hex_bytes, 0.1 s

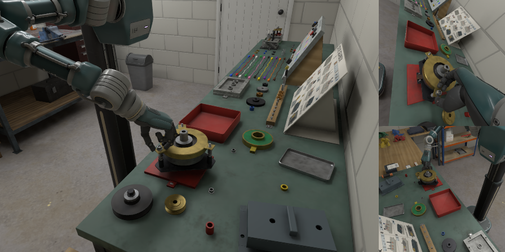R -95 412 596, 0 100 0, 90 0 44, 21, tips 15 29 124, 24 65 125, 6 65 125, -10 40 66, -21 39 59. Base. Camera 534, -1 51 86, 100 2 0

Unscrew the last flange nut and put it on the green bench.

7FD7FD7FC80480192DC6C800800800800800800800800800800800800800800800800800800
